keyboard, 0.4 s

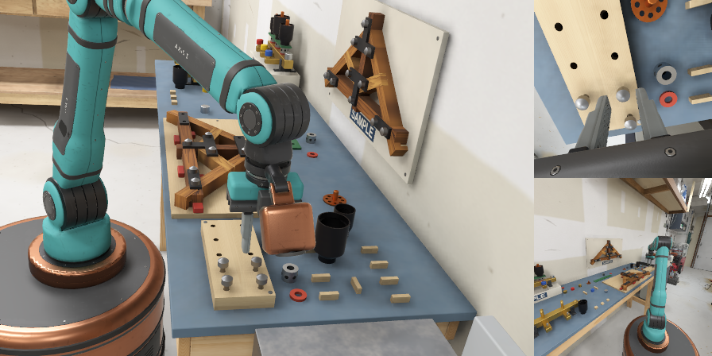R 36 486 751, 0 100 1, 98 0 20, 30. Base. Camera 560, 5 44 90, 99 -10 0

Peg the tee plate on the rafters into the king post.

> f14 s1
